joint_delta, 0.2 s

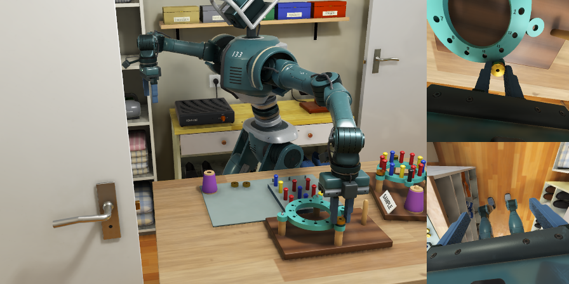R joints 102 27 -87 98 -78 97 -107, 437 -73 240, 0 0 -100, 0 -100 0, 110. L joints 22 93 -45 35 -69 79 -165, 203 802 99, 0 0 -100, -96 29 0, 24. Torso joints 412. Base. Camera 859 1545 673, -36 -86 -36, -92 40 -3

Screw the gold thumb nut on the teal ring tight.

L500499501499499501500476 B500500500
